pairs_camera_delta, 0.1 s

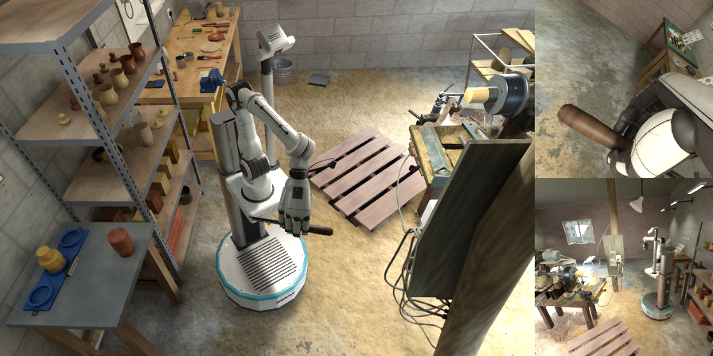R 127 175 1177, 8 70 71, -17 71 -68, 26, tips 21 38 177, 30 86 178, 6 86 177, -17 82 173, -39 84 155. Base. Camera 1387, -5 -69 -72

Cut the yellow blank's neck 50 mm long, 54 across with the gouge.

position x=+0 y=+0 z=+0 rotation rx=+0.1 ry=+0.0 rz=+0.0 grip=-15 thumb thumb_x=-1 thumb_y=+28 thumb_z=-8 index index_x=-1 index_y=-15 index_z=-5 middle middle_x=+0 middle_y=-9 middle_z=-4 ring ring_x=+1 ring_y=-4 ring_z=-2 | base forward=-23 left=+0 turn_left=+4.8
